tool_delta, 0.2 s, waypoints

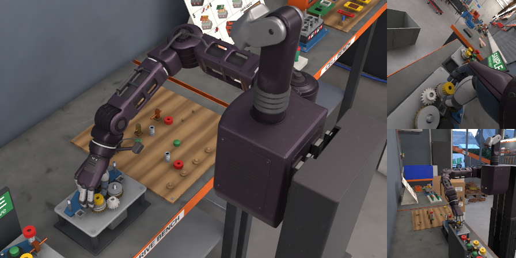R -203 1001 860, 0 100 0, -51 0 -86, 34, tips 13 16 104, 20 62 105, 5 63 106, -8 34 56, -18 33 49. Base. Camera 1990, 2 67 75, 100 -3 0

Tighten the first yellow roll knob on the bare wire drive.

R500500500500500500495t500503500i500496500m500496500r500500499l501500499
